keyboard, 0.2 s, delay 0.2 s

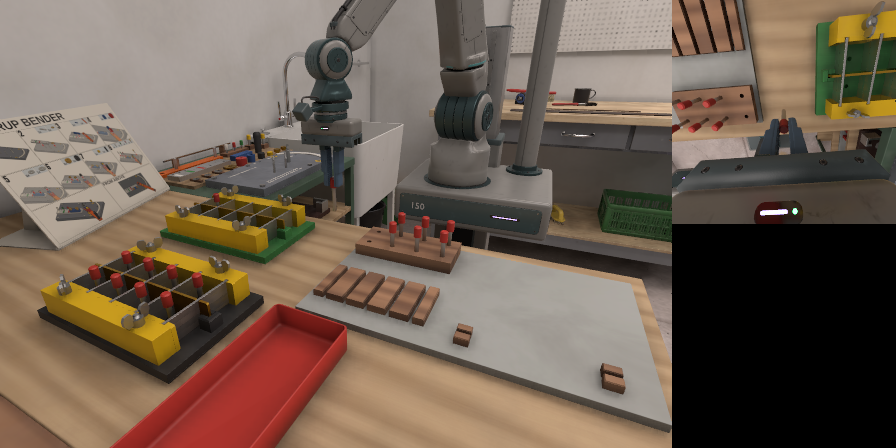R -12 228 746, 1 100 0, -88 1 47, 12. Base. Camera 371, -1 40 92, 100 3 0

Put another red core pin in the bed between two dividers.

> a45 w10 x12
